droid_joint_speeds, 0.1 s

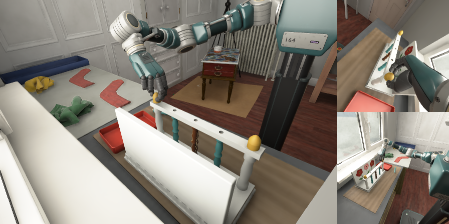R joints 65 43 -41 64 94 -96 -67, 611 -260 214, 0 0 -100, 13 99 0, 26, tips 15 26 125, 24 67 125, 6 67 125, -10 43 56, -22 41 51. Torso joints 712. Base. Camera 952 133 484, -59 -59 -55, -68 73 -5

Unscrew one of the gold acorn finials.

[-0.39, 0.42, 0.05, 1.02, -0.72, 0.93, 2.18, 0.68, 0.000, 0.000, 0.000, 0.000, 0.000, 0.000, 0.000, 0.000, 0.000, 0.000, -0.013, 0.042, -0.011, 0.008, 0.022, 0.000, 0.000, 0.000, 0.00]
